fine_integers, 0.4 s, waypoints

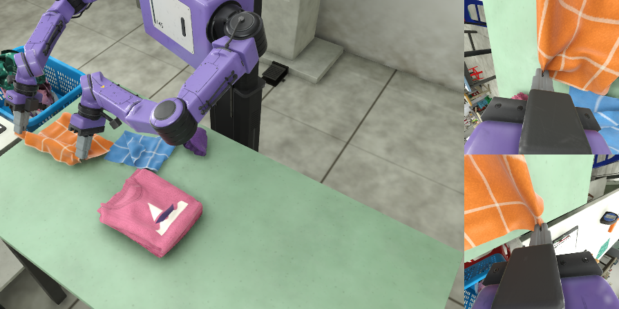R 592 -220 868, 53 15 -83, 80 22 55, 2. L 499 -2 865, 54 15 -83, -80 -22 -56, 2. Base. Camera 720 919 1835, -43 -48 -76, -74 67 0
59207,-22008,86836,16486,21544,6513,220,49879,-231,86497,-20899,15986,-4829,200,0,0,0

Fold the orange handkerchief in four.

59550,-21909,85369,15897,20787,7554,0,50176,-56,85267,-20136,15365,-5630,0,26,0,-7
